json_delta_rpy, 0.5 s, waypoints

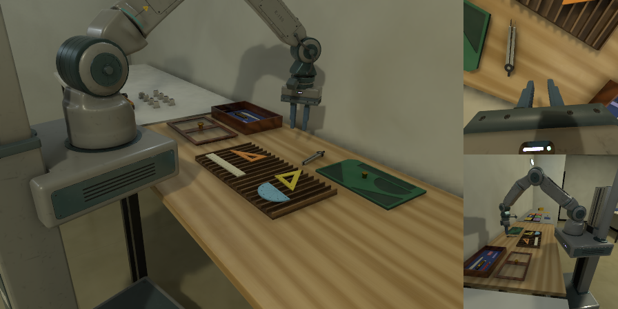R 603 -165 79, 0 0 -100, -31 95 0, 25. Base. Camera -284 -718 437, 67 63 -41, 69 -73 0

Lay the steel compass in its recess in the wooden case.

{"arm": {"position": {"x": -29.9, "y": -77.4, "z": -32.0}, "rotation": {"roll": -0.3, "pitch": 0.2, "yaw": -16.8}}, "base": {"forward": 0.1, "left": 0.0, "turn_left": 0.0}}
